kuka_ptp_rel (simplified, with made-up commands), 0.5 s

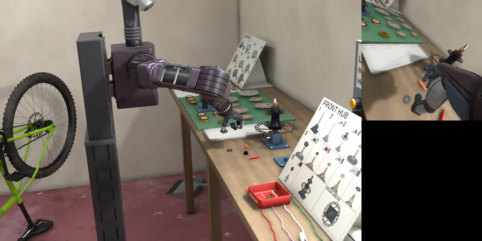R joints 95 58 -123 137 32 -45 81, 384 -96 76, -7 16 -98, 90 43 1, 20, tips 14 16 90, 14 62 92, 5 36 62, -8 34 55, -18 33 50. Torso joints 662. Base. Camera -22 -1746 673, 12 94 -30, 99 -15 -6

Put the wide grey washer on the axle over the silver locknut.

PTP_REL {A1 -13.64, A2 -1.34, A3 2.58, A4 -5.14, A5 -13.17, A6 0.31, A7 6.90}
GRIP(20.7)
